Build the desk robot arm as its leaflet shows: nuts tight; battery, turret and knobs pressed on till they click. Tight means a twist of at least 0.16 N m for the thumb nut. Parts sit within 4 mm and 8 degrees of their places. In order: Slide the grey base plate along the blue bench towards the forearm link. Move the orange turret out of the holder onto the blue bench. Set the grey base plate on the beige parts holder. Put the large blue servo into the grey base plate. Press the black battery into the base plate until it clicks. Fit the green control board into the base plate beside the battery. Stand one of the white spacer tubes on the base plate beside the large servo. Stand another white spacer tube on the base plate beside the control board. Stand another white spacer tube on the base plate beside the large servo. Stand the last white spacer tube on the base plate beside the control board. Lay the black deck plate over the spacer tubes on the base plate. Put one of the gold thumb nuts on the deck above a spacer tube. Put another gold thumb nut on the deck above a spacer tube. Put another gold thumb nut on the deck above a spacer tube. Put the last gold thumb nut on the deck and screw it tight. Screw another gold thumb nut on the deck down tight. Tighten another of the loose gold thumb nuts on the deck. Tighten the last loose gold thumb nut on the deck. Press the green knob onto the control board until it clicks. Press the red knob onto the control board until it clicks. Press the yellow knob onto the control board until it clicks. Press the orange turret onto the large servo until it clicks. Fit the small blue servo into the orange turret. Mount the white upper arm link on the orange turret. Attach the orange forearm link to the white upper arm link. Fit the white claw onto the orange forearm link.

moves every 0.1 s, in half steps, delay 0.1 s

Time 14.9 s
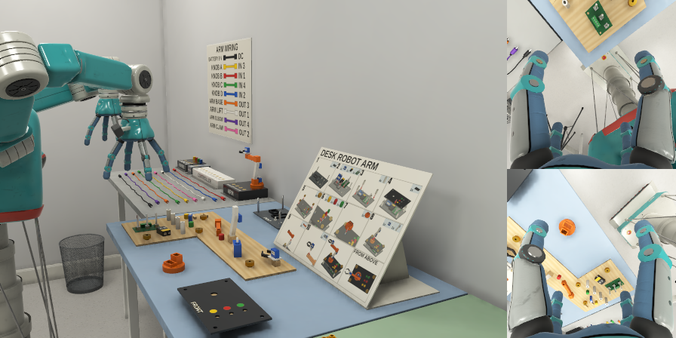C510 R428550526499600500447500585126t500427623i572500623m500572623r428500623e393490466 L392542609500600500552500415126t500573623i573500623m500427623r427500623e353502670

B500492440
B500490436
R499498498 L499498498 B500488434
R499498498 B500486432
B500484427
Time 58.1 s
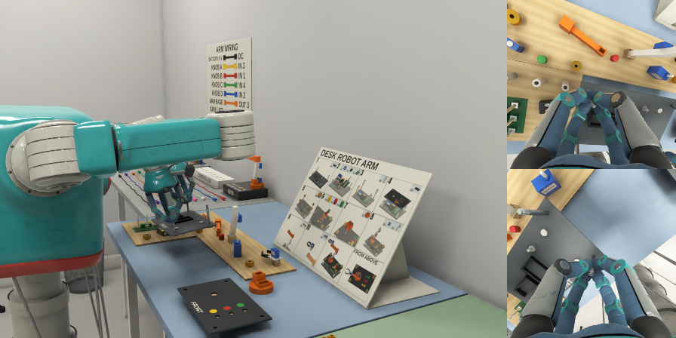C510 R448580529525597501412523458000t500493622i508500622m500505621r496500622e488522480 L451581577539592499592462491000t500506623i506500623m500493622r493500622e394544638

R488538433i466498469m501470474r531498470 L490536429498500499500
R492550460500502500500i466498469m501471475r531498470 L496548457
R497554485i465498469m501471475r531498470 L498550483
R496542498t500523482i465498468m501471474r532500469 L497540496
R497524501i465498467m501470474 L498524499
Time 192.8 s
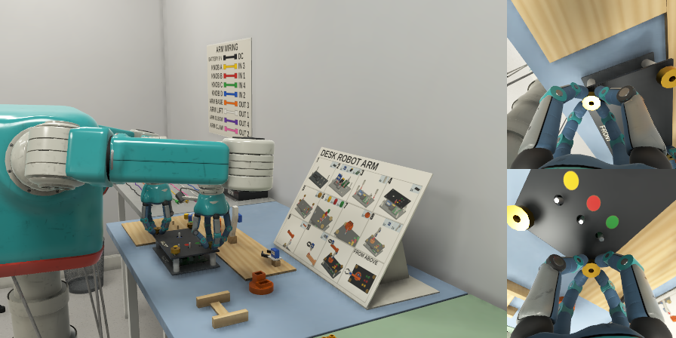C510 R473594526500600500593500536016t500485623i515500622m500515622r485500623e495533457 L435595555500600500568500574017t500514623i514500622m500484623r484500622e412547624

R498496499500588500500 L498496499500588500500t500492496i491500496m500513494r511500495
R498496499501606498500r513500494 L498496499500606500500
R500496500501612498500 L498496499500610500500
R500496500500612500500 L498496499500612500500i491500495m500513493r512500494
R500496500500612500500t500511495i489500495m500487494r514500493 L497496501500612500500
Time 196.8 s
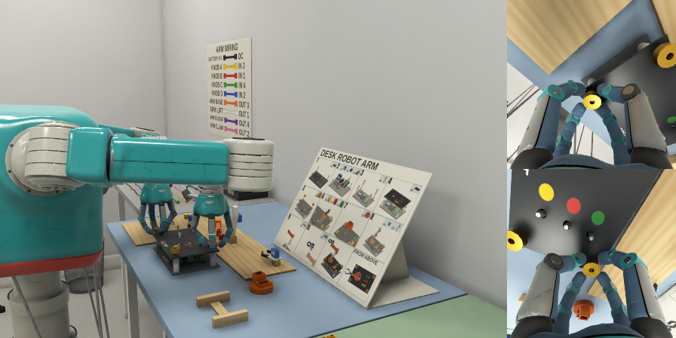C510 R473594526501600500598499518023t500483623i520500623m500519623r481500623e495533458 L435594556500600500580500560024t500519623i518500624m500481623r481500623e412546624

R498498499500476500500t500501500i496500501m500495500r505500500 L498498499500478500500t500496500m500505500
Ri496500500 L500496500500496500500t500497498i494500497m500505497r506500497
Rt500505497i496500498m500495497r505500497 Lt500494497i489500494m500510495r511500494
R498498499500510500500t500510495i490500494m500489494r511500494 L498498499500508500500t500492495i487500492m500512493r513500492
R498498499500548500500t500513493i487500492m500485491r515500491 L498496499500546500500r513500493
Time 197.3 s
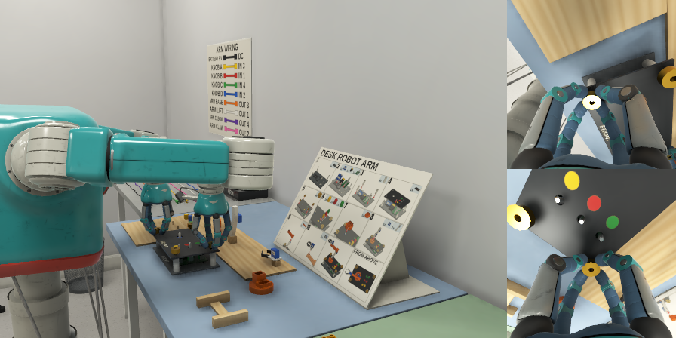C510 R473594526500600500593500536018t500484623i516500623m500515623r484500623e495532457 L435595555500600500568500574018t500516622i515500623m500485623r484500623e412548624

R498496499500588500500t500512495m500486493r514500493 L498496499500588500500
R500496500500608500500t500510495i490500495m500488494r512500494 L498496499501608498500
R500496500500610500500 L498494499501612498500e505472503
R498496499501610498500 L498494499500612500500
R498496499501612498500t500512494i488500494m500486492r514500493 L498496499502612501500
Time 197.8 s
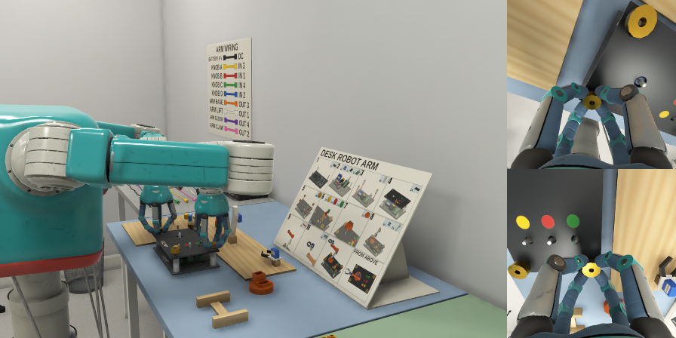C510 R473594526500600500589500454016t500485623i515500622m500515623r485500622e495534457 L435595556501600500600499498017t500516622i515500622m500485622r484500623e412543625

R500496500500612500500t500513493i486500493m500484491r516500491 L498496499502612501500
R500496500500612500500t500510495i490500495m500487494r512500494 L498494499500610500500
R498496499501612498500t500511495i489500495m500487493r513500493 L498494499500612500500
R498496499501612498500t500512494i488500494m500485492r515500492 L498494499500612500500
R500496500500612500500t500511495i489500495m500486493r513500493 L498494499500612500500t500492496i487500493m500511494r513500493
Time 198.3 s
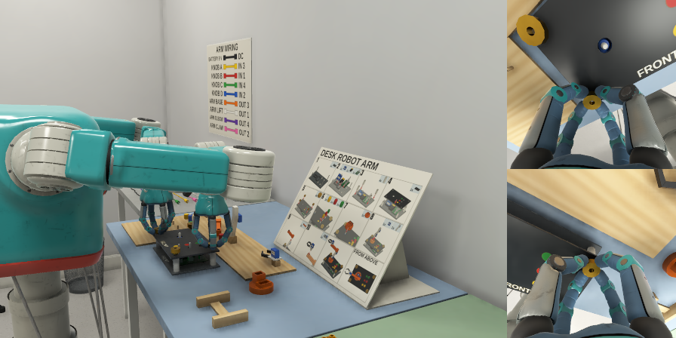C510 R473594526500600500504500400016t500485623i515500622m500515623r485500622e495537457 L435595556501600500548500412017t500516622i515500622m500485622r484500622e413538625

R500496500500612500500t500510495i490500495m500487493r512500494 L498494499500610500500i488500494m500510495r512500494
R498496499501610498500i489500494r513499493 L498494499502610501500
R498496499501610498500t500512494i487500493m500484491r515500492 L498494499500612500500i487500493m500511494r513500493e504478497
R498496499500612500500t500511495i489500495m500486493r513499493 L498494499500612500500i487500494m500510495r512500494
R498496499500612500500t500510495i490500495m500487493r512499494 L498494499500612500500
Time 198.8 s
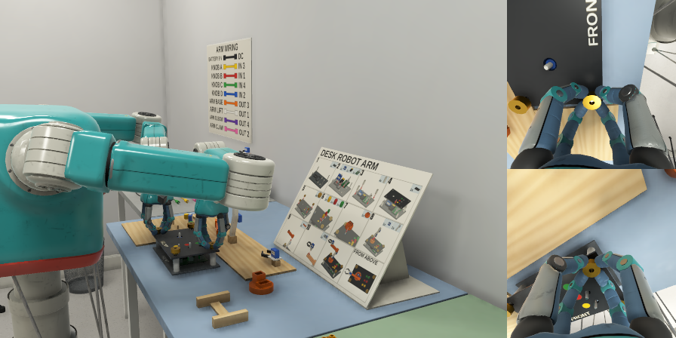C510 R473594526500600500416500446016t500485623i515500622m500515623r485500622e494541457 L435595555500600500448500414017t500516622i515500622m500485622r485500622e414534625

R498496499500612500500 L497494501500612500500
R498496499500612500500t500507496i493500496m500490495r509500495 L497494501500612500500t500495497i490500495m500508496r509500495
R498496499500612500500t500503499i497500499m500496499r503500499 L498494499501612498500t500498500i497500499m500503499r503500499
R498496499500596500500t500499500i501500500m500501500r499500500 L498494499503596499500t500501500i501500500m500499500r499500500
R498496499500518500500t500498500i502500500m500502500r498500500 L498494499502518501500t500502500i502500500m500498500r498500500
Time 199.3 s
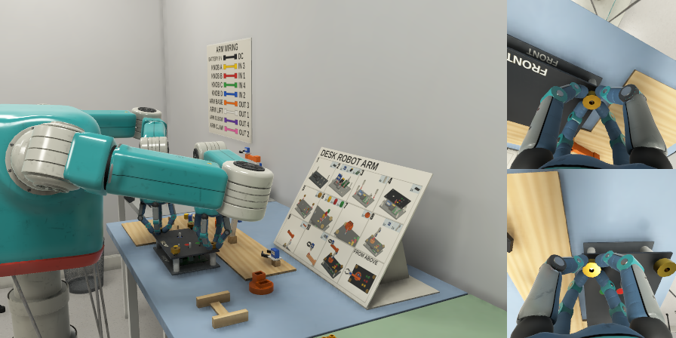C510 R473594526500600500411500545017t500485623i516500622m500515623r485500623e494545457 L435595555501600500400501501018t500516622i516500623m500485623r484500623e415530625

R498496499500436500500t500497500i503500500m500503500r497500500 L498496499500436500500t500503500i503500500m500497500r497500500
R498496499500398500500t500496500i504500500m500504500r496500500 L498498499498396499500t500503500m500497500r497500500e498506504
R498498499500388500500t500495500i505500500m500505500r495500500 L497498501498388499500
R498498499500388500500 L497498501500388500500i503500500m500498500r498500500
R498496499500388500500i502500500 L498498499500388500500t500501500i503500500m500498500r498500500
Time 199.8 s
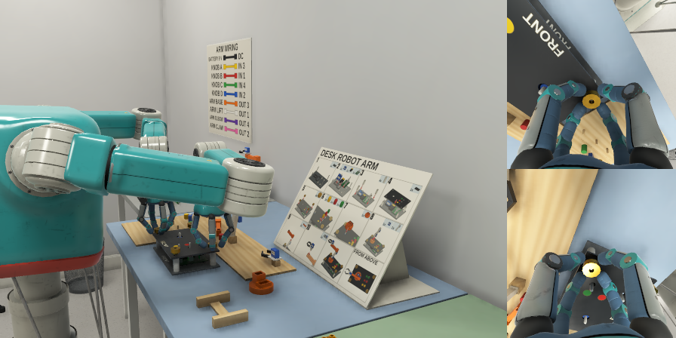C510 R473594526500600500402500481028t500479624i521500622m500520623r480500623e494543457 L435594556501600500421501439025t500520622i519500623m500481623r480500623e415531625

R498498499500388500500 L499498497500390500500t500502500m500498500r498500500
R500498500501388498500 L498498499500390500500t500502501i502500500
R500496500501390498500i500500501 L498498499498388499500m500498501
R498496499500390500500 L498496499498388499500
R498496499500388500500 L498498499500388500500m500499500
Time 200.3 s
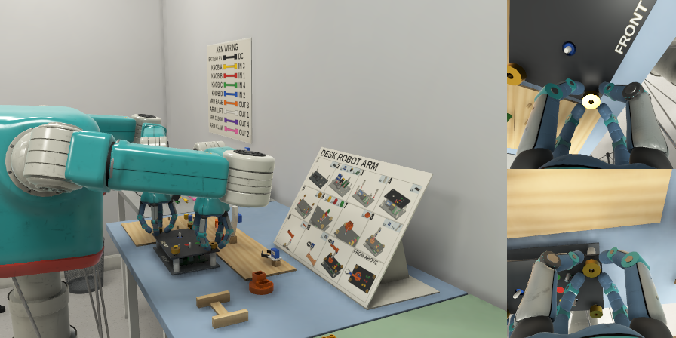C510 R473594526501600500467500406031t500478624i522500623m500522623r478500623e495539457 L435595555500600500513500401030t500522623i522500623m500479623r478500623e414535625

R498498499500388500500 L498498499500390500500
R498498499500388500500 L498498499500390500500
R498496499500388500500 L498496499501388498500
R498496499498390499500 L498498499501388498500
R498498499500388500500 L498498499500388500500
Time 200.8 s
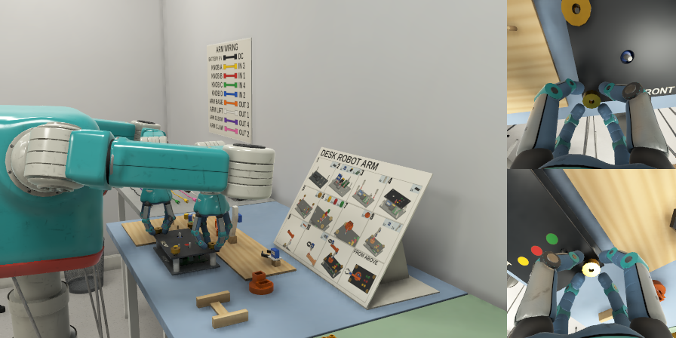C510 R473594526500600500565500424031t500478624i522500623m500522623r478500623e495536457 L435594555501600500592499461031t500522623i522500623m500478623r478500623e413540625

R498498499500388500500 L500498500500388500500
R498498499500388500500t500505500i495500500m500496500r503500501 L498498499500388500500t500495500i495500500m500503500r503500500
R498496499500388500500t500506500i494500500m500495500r504500501 L498496499500388500500m500504500r504500500
R500496500500396500500t500506500i494500500m500495500r505500500e501484503 L498498499498396499500t500495500i495500500m500504500r504500500e496510500
R500496500500436500500t500505500i494500500m500495500r506500500 L500498500500436500500t500495500i494500500m500504500r504500500
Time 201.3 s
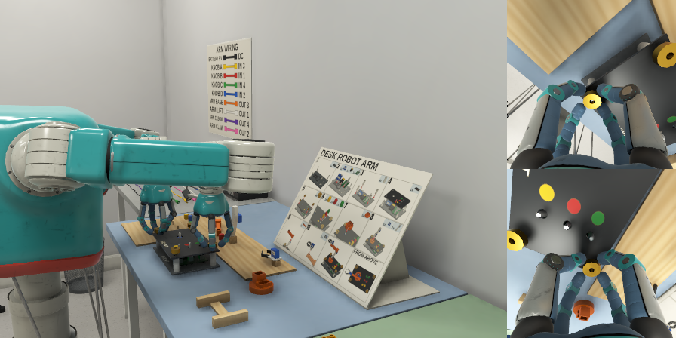C510 R473594526500600500598500518023t500482624i518500624m500519623r480500624e495534457 L435595555500600500580500560024t500518623i518500623m500480623r481500623e412546624

R498498499500478500500t500502499i497500499m500498499r503500499 L497498501500478500500i496500500m500504500r504500500
Rt500506496i492500495m500492496r508500496 Lt500499499i499500499r502500500
Rt500510494i486500492m500487493r514500492 Lt500494497i492500496m500507497r507500497
R498498499500508500500t500512494i483500491m500485492r516500491 L498498499500508500500t500489494i485500492m500513493r514500493
R500496500500546500500m500485492 L498498499502546501500t500487493i481500490m500517491r518500490
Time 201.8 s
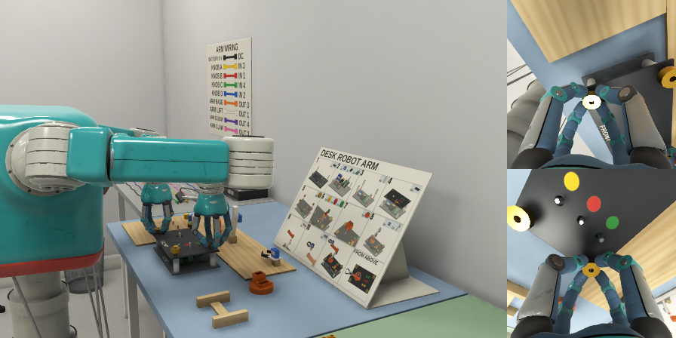C510 R473594526500600500593500536017t500485622i515500622m500515622r485500622e495532457 L435595556500600500568500574018t500516623i515500623m500484623r484500623e412546624

R498496499500588500500t500509496i487500493m500488494r512500494 L498496499502588501500t500487493i482500490m500516491
R499496497501608498500i488500494m500490495 L498496499500608500500r517500490
R498496499500612500500 L498496499500612500500
R498496499500612500500i487500493m500489494 L496494498500612500500
R498496499500612500500t500510495i486500493m500488494r513500494 L496496498500612500500
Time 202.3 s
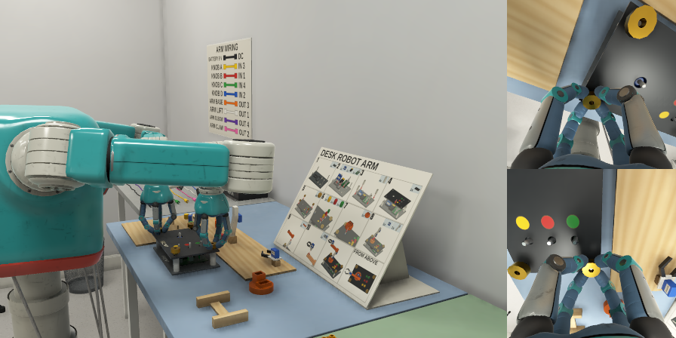C510 R473594526500600500588500453016t500485623i515500622m500515622r485500622e495534457 L435595556500600500600500497016t500515623i514500623m500485622r485500622e413543625

R498496499501610498500t500509496i488500494m500489495r512500495 L498496499500610500500
R498496499501612498500r512500494 L498494499500612500500
R498496499500612500500 L498494499500612500500
R498496499500612500500 L498494499500612500500
R498496499500610500500 L498494499500610500500
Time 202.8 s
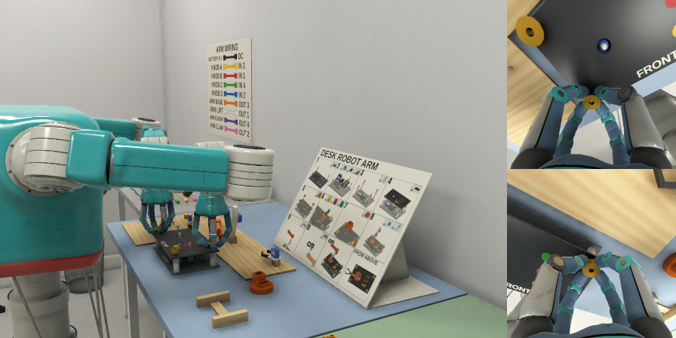C510 R473594526500600500503500400016t500485623i514500622m500515622r484500622e495537457 L435595555500600500548500412016t500515623i514500623m500485622r485500622e414538625

R498496499500610500500 L497494501500612500500e502478501
R498496499500612500500 L497494501500612500500
R498496499501612498500 L497494501501612498500
R498496499501612498500 L498494499500610500500
R498496499500612500500 L498494499502612501500
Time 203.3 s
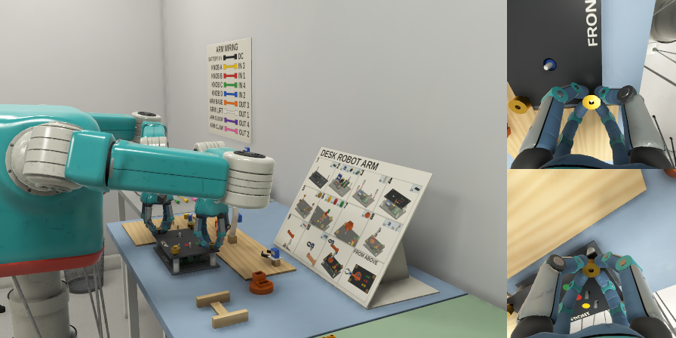C510 R473594526500600500416501446016t500485623i514500622m500515622r484500622e495540457 L435595555501600500448500414016t500515623i514500623m500485622r485500622e414534625

R498496499500612500500 L498494499502612501500
R498496499500612500500t500506497i491500496m500492496r509500496 L498494499500612500500t500490495i486501493m500512494r513501494
R498496499500610500500t500502499i497500499m500497499r503500499 L498494499500610500500t500497499i495500498m500504498r505500498e502480501
R498496499500596500500t500499500i501500500m500501500r499500500 L498494499500596500500t500501500i501500500m500499500r499500500
R500496500500520500500t500498500i502500500m500502500r498500500 L498494499500518500500t500502500i502500500m500498500r498500500
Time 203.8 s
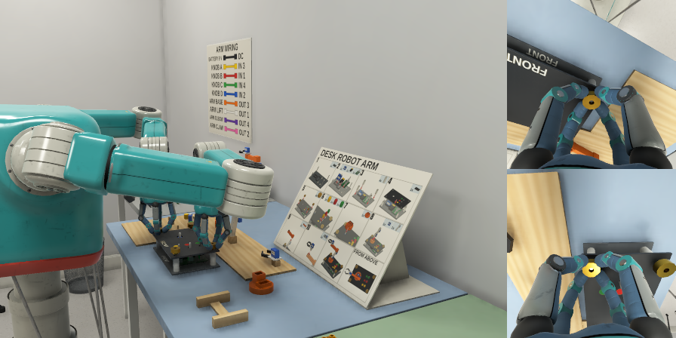C510 R473594526500600500411500545018t500485623i515500623m500516623r484500623e494544457 L435595555500600500400500500018t500515623i515500623m500484622r484500623e415530624

R500496500500440500500t500497500i503500500m500503500r497500500 L498496499500436500500t500503500i503500500m500497500r497500500
R498498499500400500500t500496500i504500500m500504500r496500500 L498498499500398500500t500504500i504500500m500496500r496500500
R498498499500392500500t500495500i505500499m500505500r496500500 L498498499500390500500t500505500i506500500m500495500r495500500
R498496499500392500500i504500500 L497498501500388500500m500497500r497500500
R498496499500394500500m500502500r498500500 L498498499501388498500i503500500
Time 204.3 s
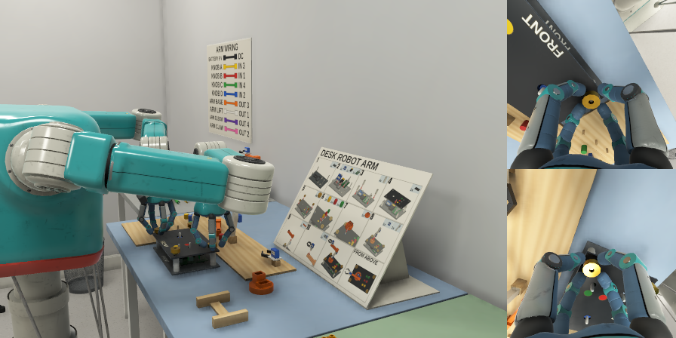C510 R473594526500600500401500484028t500479623i520500623m500521623r480500623e494542457 L435595555500600500421500439028t500521623i520500623m500479623r479500623e415532625

R498498499500392500500 L498498499501388498500
R498498499500392500500 L498498499498388499500
R498496499500392500500 L500498500498390499500e497510501
R498496499500392500500 L499498502500390500500
R498498499500394500500 L498496499500390500500
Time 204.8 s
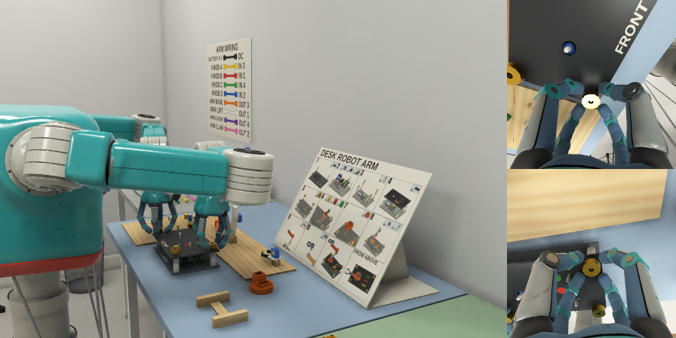C510 R473594526500600500461500408031t500478623i522500623m500522623r478500623e495538457 L435595556501600500512500401030t500522623i522500623m500478623r478500623e414536625

R500498500500392500500 L498496499500388500500
R500496500500392500500 L498498499500388500500
R498496499500392500500 L498498499500388500500
R498498499500392500500 L498498499500388500500
R498498499500394500500 L498498499500390500500
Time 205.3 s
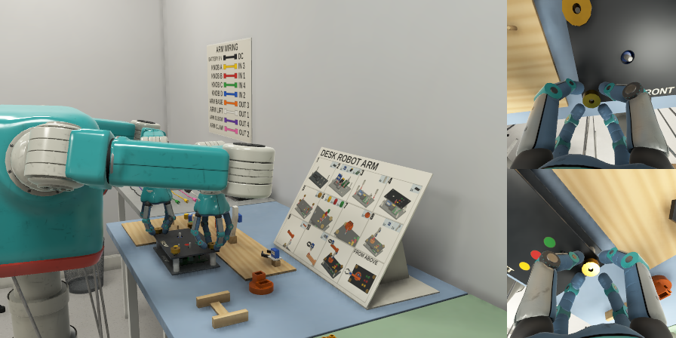C510 R473594526500600500558500418031t500478623i522500623m500522623r478500623e495536457 L435595556500600500592500462030t500522623i522500623m500478623r478500623e413540625

R498496499500394500500 L498496499501390498500
R498496499500392500500t500504500i496500500m500497500r503500500 L498498499501388498500t500496500i496500500m500503500r503500500
R498498499500392500500t500505500i495500500m500496500r504500500 L498498499500388500500t500495500i495500500m500504500r504500500
R498498499500396500500t500505500r504500500 L498498499500396500500t500495500i495500500
R500498500500422500500t500505500i495500500m500496500r504500500 L498496499500436500500t500495500i495500500m500504500r504500500
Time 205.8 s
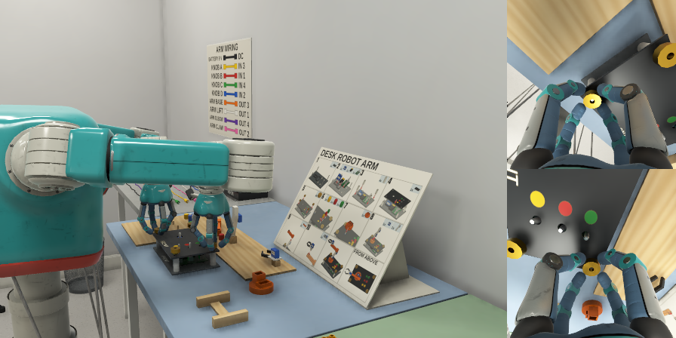C510 R473594526500600500600500505025t500482623i519500623m500520623r481500623e495533457 L435595556500600500580500560024t500518623i519500623m500481623r480500623e412546624

R500500500500450500500t500504500i495500500m500496500r504500500 L498498499500476500500t500496500i495500500m500504500r504500500
R498500499500476500500t500500499m500496500r504500500 Lt500500499m500504501r504500501
Rt500503498i497500498m500498499r503500499 Lt500496498i495500497m500503498r504500498
Rt500508496i490500494m500491495r510500495 Lt500491495i488500493m500510494r511500494
Rt500513494i483500490m500485492r516500491 L498498499t500487493i483500490m500515491r516500490
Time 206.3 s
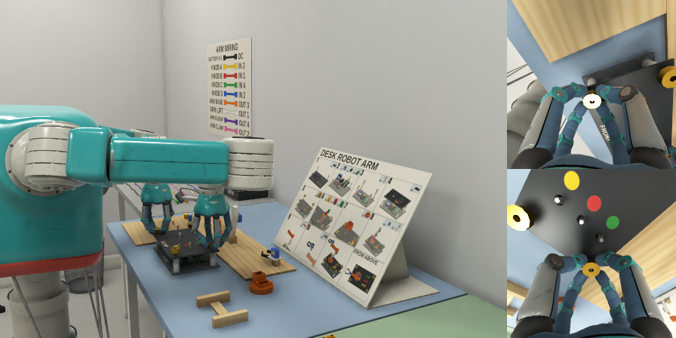C510 R473594526500600500593500537019t500483623i516500623m500516623r484500623e495533457 L435595556500600500567500574019t500517623i516500623m500484623r483500623e412547624

R498498499500508500500t500510495i486500493m500489494r513500493 L498496499500508500500t500490495i487500493m500511494r513500493
R498496499500546500500m500490495r512500494 L498496499500546500500t500491496i488500494m500510495r512500494e503484504
R498496499500588500500t500509496 L498496499500588500500
R498496499500608500500 L498496499500608500500
R498496499501612498500 L498496499500612500500
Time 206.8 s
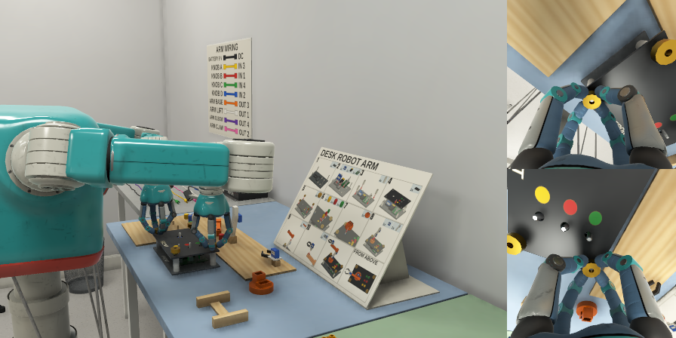C510 R473594526500600500600500493016t500485623i515500622m500515622r485500622e495534457 L435595556500600500592500538017t500515623i515500622m500485622r484500622e412545624

R498496499501612498500 L498496499500612500500
R498496499500612500500 L498496499500612500500
R498496499500610500500 L496496498500610500500
R498496499500610500500 L496496498500610500500
R498496499501612498500 L496496498500612500500t500490495i486500493m500511494
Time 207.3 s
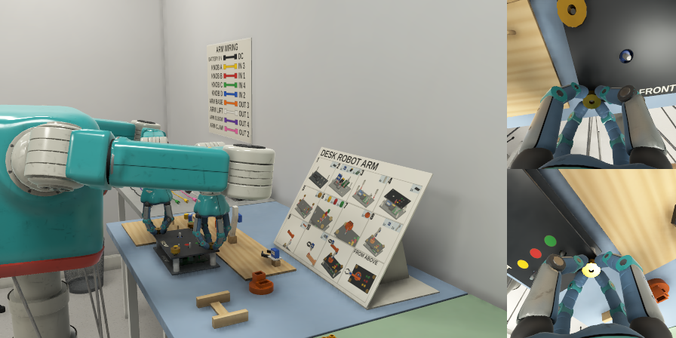C510 R473594526500600500544500410016t500485623i515500622m500515622r485500622e495536457 L435595556501600500580500440017t500515623i515500623m500485622r485500622e413540625

R498496499501612498500 L496496498500612500500t500489495i484501492m500513494r514501493
R498496499500612500500 L496496498500612500500t500488494i483501491m500515492r516501491e504474502
R498496499500612500500 L496496498502612501500t500487493i482501489m500516491r517501490
R498496499500610500500 L496494498502610501500
R498496499500610500500 L498494499500610500500
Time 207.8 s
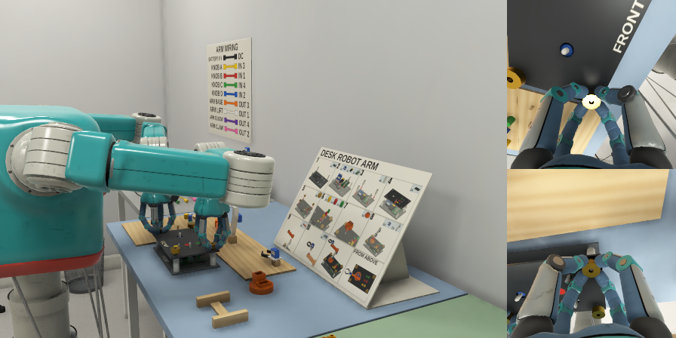C510 R473594526500600500444500417016t500485623i515500622m500515622r485500622e495540457 L435595556501600500487500401016t500515622i515500622m500485622r485500622e414535625

R498496499501612498500 L498494499500612500500
R498496499501612498500 L498494499500612500500t500490495i485501492m500513493r514501493
R498496499500610500500 L498494499502610501500t500492496i488501494m500510495r511501494
R498496499500612500500t500507497i490499496m500492497r509499496 L498494499500612500500t500494497i491500496m500508496r509500496
R498496499500612500500t500502499i497500499m500497499r503500499e497508501 L498494499500612500500t500498499i497500499m500503499r503500499
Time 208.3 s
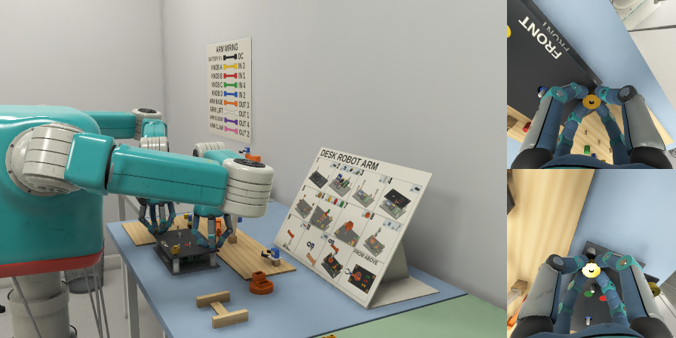C510 R473594526500600500400500506016t500485623i515500622m500515622r485500622e494543457 L435595555500600500408500461017t500515623i515500622m500485622r484500622e415531625

R498496499500596500500t500499500i501500500m500501500r499500500 L498496499500596500500t500501500i501500500m500499500r500500499
R498498499500520500500t500498500i502500500m500502500r498500500 L498496499500520500500t500502500i502500500m500498500r498500500
R498498499500438500500t500497500i503500500m500503500r497500500 L498496499500438500500t500503500i503500500m500497500r497500500
R500498500500400500500t500496500i504500500m500504500r496500500 L498496499501400498500t500503500i504500500m500497500r497500500
R498496499500394500500 L498498499500394500500m500497500e499506502
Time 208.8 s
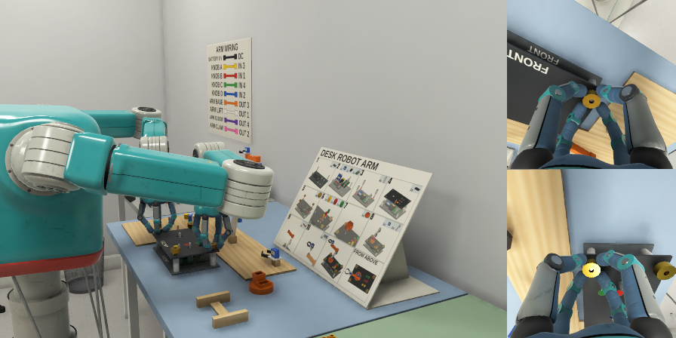C510 R473594526500600500403500524023t500482623i518500623m500518622r482500623e494544457 L435594555500600500402500478023t500518623i518500623m500482622r481500623e415530625

R498496499500392500500t500497500m500502500 L497498501500392500500t500502500m500498500
R498498499500392500500i502500500r498500500 L499498502500392500500t500502500i502500500m500498500r498500500
R498498499500392500500i502500500m500501500 L498498499500392500500t500502500i502500500
R498496499500392500500t500499500 L498498499500392500500
R500496500500392500500 L498498499500392500500t500501500m500499501r499500501
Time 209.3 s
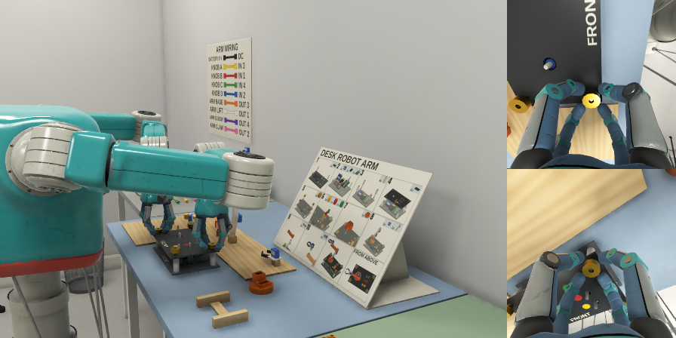C510 R473594526500600500428500431029t500478623i521500623m500521622r479500623e495540457 L435595556500600500467500406029t500521623i521500623m500479622r479500622e414533625

R500496500500392500500m500501501 L500496500499392497500i501500500
R498498499500394500500 L498498499501392498500
R498498499500392500500 L498498499500392500500
R498496499500392500500 L498496499500394500500
R498496499500392500500 L498498499500392500500
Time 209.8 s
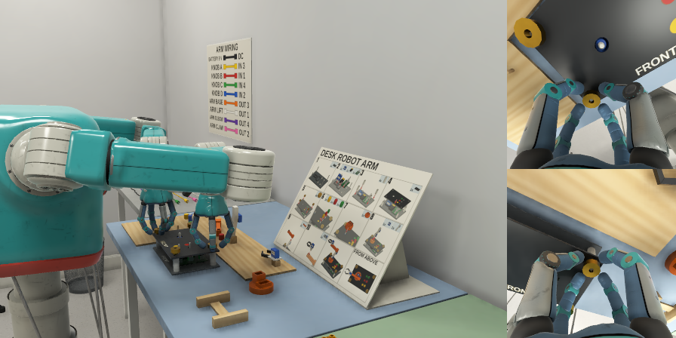C510 R473594526500600500521500402030t500478623i522500623m500522623r478500623e495537457 L435595556500600500562500422030t500522623i522500623m500478623r478500623e414538625

R498498499500392500500 L498498499498392499500
R498498499500392500500 L498498499500394500500
R498496499500394500500 L498496499500394500500
R498496499500394500500t500504500i496500500m500495500r503500500 L498498499501392498500t500496500i496500500m500505500r505500500
R498498499500392500500t500505500i495500500r504500500 L498498499501392498500i495500500r506500500e498512499
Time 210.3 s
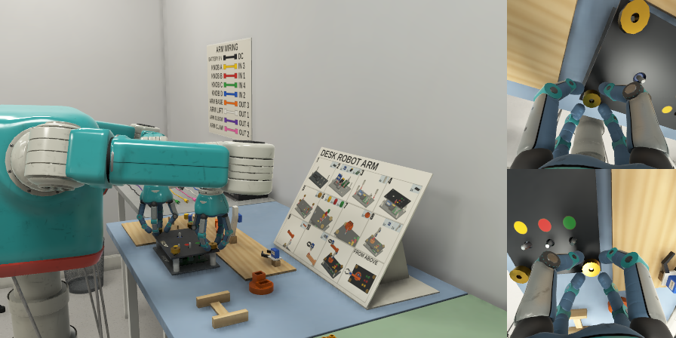C510 R473594526500600500594500465030t500478623i522500623m500522623r478500623e495534457 L435595555500600500599500511030t500522623i522500623m500478623r478500623e413543625

R500498500500396500500t500505500i495500500m500494500r504500500 L498498499500398500500t500495500m500506500r506500500
R500498500500422500500t500505500i495500500m500494500r504500500 L498498499500422500500t500495500i495500500m500505500r505500500
R498498499500452500500t500504500i496500500r504500500 L500500500500450500500t500499500i499500500m500502499r502500499
R498498499500476500500t500502499i497500499m500496498r502500499 L500500500500476500500t500496498i493500497m500508496r509500496
Rt500507496i490500495m500489494r509500495 Lt500492496i488500494m500513493r514500493
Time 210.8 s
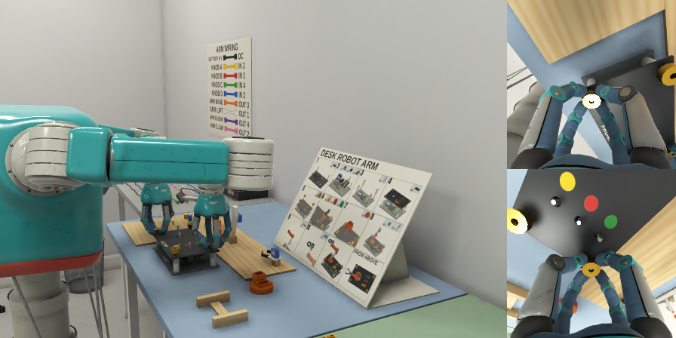C510 R473594526500600500594500535019t500484624i516500624m500516624r483500623e495533458 L435595555500600500568500573020t500517623i517500623m500484623r484500624e412546624

Rt500511494i484500491m500483490r514500492 Lt500491495i487500493m500514493r515500492
Rt500509496i488500494m500487493r511500495 Lt500492496r514500493
R498496499500508500500t500509496i488500494m500487493 L498498499500508500500i489500494
R498496499500546500500 L498496499500546500500
R498496499500588500500 L498496499500588500500m500512494
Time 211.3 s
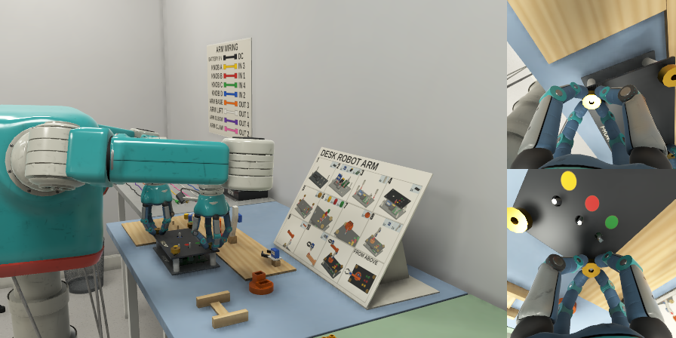C510 R473595526500600500595500530016t500485623i515500623m500514623r485500622e495533458 L435595555500600500572500570017t500515622i515500622m500485622r485500623e412547624

R498496499501608498500 L498496499500608500500
R498496499501612498500 L498496499500612500500
R498496499500612500500 L498496499500612500500
R498496499500612500500 L498496499500612500500
R498496499500610500500 L498496499501610498500
